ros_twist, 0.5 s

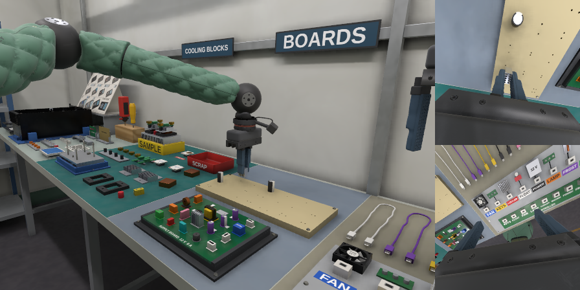R 740 8 231, 0 0 -100, 0 -100 0, 110. L 787 531 49, 0 0 -100, -96 -29 0, 13. Camera 332 -116 308, 48 85 -23, 87 -49 1

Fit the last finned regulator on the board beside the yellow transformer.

right_twist: {linear: {x: 0.000, y: 0.000, z: 0.000}, angular: {x: 0.00, y: 0.00, z: 0.00}}
right_gripper: {position: 0.110}
left_twist: {linear: {x: -0.171, y: -0.161, z: 0.004}, angular: {x: 0.00, y: 0.00, z: 0.00}}
left_gripper: {position: 0.000}
